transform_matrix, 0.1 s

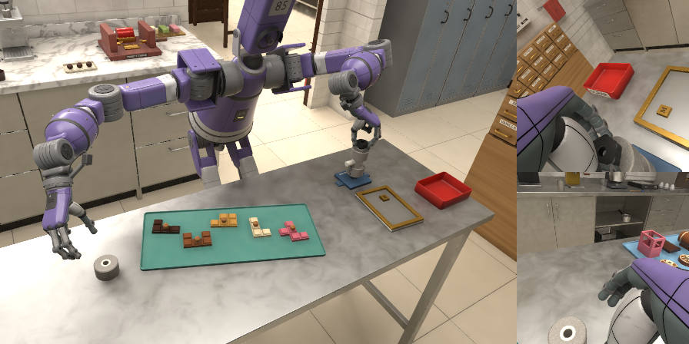R 493 -667 94, 30 36 -88, 76 -65 0, 70, tips 15 4 124, 24 89 126, 7 89 125, -10 40 67. L 480 220 153, -1 -1 -100, -54 -84 1, 29, tips 16 -23 124, 24 -67 126, 6 -68 125, -10 -43 56. Base. Camera 1281 -691 833, -68 44 -58, 49 87 8
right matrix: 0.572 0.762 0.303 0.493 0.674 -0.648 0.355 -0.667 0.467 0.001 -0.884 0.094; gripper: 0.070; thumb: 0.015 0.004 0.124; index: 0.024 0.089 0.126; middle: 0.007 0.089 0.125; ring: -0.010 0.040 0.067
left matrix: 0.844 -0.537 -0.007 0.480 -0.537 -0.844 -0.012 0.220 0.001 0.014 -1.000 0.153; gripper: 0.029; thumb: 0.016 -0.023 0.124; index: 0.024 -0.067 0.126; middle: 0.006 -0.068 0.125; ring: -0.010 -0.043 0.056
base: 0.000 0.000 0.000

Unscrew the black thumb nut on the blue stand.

right matrix: 0.572 0.762 0.304 0.493 0.674 -0.647 0.356 -0.667 0.468 0.002 -0.884 0.095; middle: 0.006 0.090 0.125
left matrix: 0.995 -0.095 -0.002 0.479 -0.095 -0.995 -0.002 0.221 -0.002 0.002 -1.000 0.153; gripper: 0.014; thumb: 0.016 -0.035 0.121; index: 0.023 -0.061 0.124; middle: 0.006 -0.063 0.123
